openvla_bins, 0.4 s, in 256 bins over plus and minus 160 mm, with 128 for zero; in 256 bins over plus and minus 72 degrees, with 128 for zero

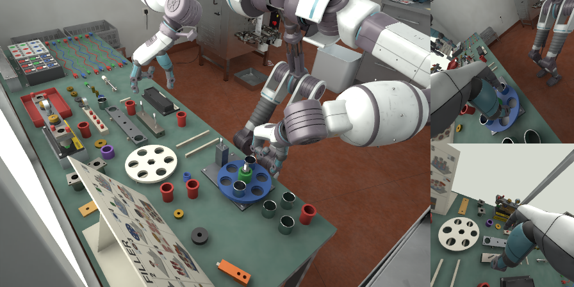R -202 -186 926, -3 74 67, -95 19 -26, 61, tips 21 3 153, 21 113 154, 9 55 92. L 153 52 850, -1 76 65, 52 56 -65, 26, tips 21 -25 153, 22 -90 155, 9 -54 92. Base. Camera 710, 3 -74 -67

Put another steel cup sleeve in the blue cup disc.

128 128 128 128 128 128 129 128 128 128 128 128 128 128 128 128 149 147 111 128 147 146 56 128 128 128 128 128 128 128 128 128 128 128 128
